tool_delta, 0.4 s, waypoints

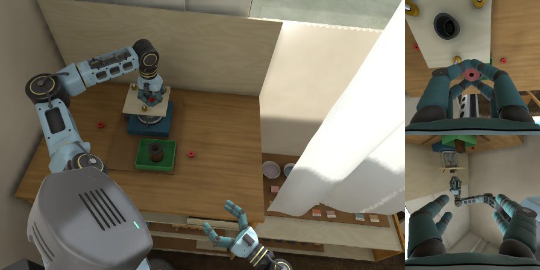R 92 832 274, -71 0 70, -70 0 -71, 80, tips 19 -48 131, 19 48 131, -19 48 131, -19 -48 131. L -144 813 710, 1 100 0, 99 -1 -17, 0, tips 19 3 130, 19 -7 131, -19 -7 129, -19 3 129. Base. Camera 1052, 4 82 57, 100 -5 0

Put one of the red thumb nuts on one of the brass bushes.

R501500500t500500500i500500500m500500500r500499500 L502461499500500438500t499493497i500513494m500507497r500492496 B500500500
